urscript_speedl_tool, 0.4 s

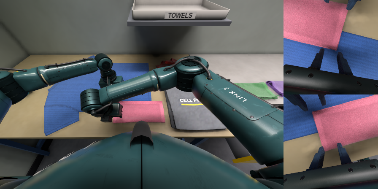R -127 447 241, 11 95 28, 99 -11 -3, 37. L -139 446 363, 11 99 -7, -99 10 -1, 37. Base. Head 0 50. Camera 1309, 0 77 64, 100 0 0

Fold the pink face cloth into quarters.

speedl(in_tool([0.002, -0.018, 0.021, 0.00, 0.00, 0.00]), a=5) # right
rq_move(170) # right
speedl(in_tool([0.010, 0.001, 0.023, 0.00, 0.00, 0.01]), a=5) # left
rq_move(170) # left
set_base([0.000, 0.000, 0.000])
set_head([0.00, 0.00])
